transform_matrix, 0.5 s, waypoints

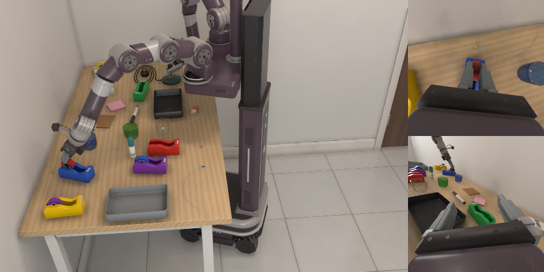R 351 -135 933, 51 86 -7, 79 -44 42, 94. L 488 587 871, 58 -1 -82, -4 -100 -1, 18. Base. Camera -433 1664 1895, 25 -77 -59, -96 -28 -4
right matrix: -0.332 0.792 0.512 0.351 0.274 -0.438 0.856 -0.135 0.903 0.424 -0.072 0.933; gripper: 0.094
left matrix: 0.817 -0.041 0.575 0.488 -0.039 -0.999 -0.015 0.587 0.575 -0.011 -0.818 0.871; gripper: 0.018
base: 0.000 0.000 0.000

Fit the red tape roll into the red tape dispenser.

right matrix: -0.333 0.792 0.512 0.351 0.274 -0.439 0.856 -0.135 0.903 0.425 -0.071 0.933
left matrix: 0.834 0.017 0.551 0.457 0.015 -1.000 0.008 0.565 0.551 0.001 -0.834 0.957; gripper: 0.000
